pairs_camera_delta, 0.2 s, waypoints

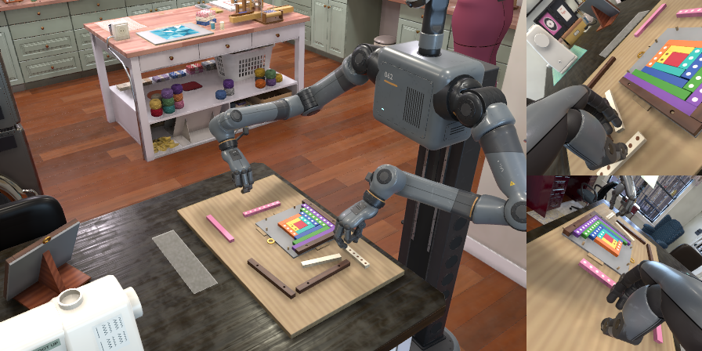R -69 37 1717, 4 87 49, 48 42 -77, 23, tips 16 27 124, 25 67 124, 6 67 124, -13 40 67. L 252 189 1461, 3 86 50, 93 -21 29, 24, tips 17 -27 123, 25 -67 125, 6 -67 125, -13 -41 66. Base. Camera 997, -2 -85 -52

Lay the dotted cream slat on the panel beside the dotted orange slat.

R: position x=+0 y=-1 z=-1 rotation rx=+0.3 ry=+0.4 rz=+0.2 grip=-1 thumb thumb_x=+0 thumb_y=+0 thumb_z=+0 index index_x=+0 index_y=+0 index_z=+0 middle middle_x=+0 middle_y=+0 middle_z=+0 ring ring_x=+0 ring_y=+0 ring_z=+0 | L: position x=+19 y=+20 z=-10 rotation rx=+0.3 ry=-10.2 rz=-3.0 grip=+1 thumb thumb_x=+0 thumb_y=+0 thumb_z=+0 index index_x=+0 index_y=+0 index_z=+0 ring ring_x=+0 ring_y=+0 ring_z=+0 | base forward=+0 left=+0 turn_left=+0.0
